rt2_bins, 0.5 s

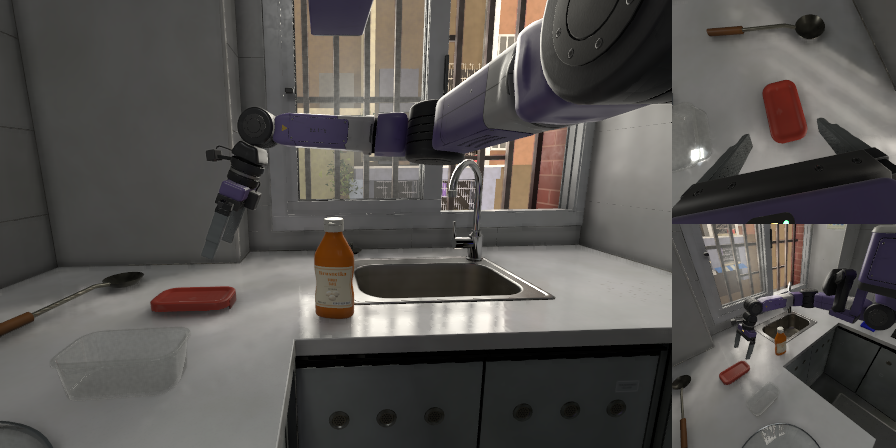R 801 443 145, 4 40 -92, 100 -3 3, 110. Camera 120 217 307, 98 -4 -18, -4 -100 -1

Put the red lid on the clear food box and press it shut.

0 134 150 102 134 135 133 0
